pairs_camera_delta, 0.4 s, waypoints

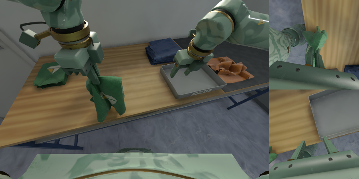R 205 -72 412, -1 42 91, 98 -16 8, 60. L -124 -34 295, 1 57 82, 10 -81 57, 6. Base. Head 0 55. Camera 472, 0 -57 -82

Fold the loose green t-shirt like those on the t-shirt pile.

L: position x=+2 y=+10 z=-5 rotation rx=-0.1 ry=-9.4 rz=-13.5 grip=-1 | base forward=+0 left=+0 turn_left=+0.0
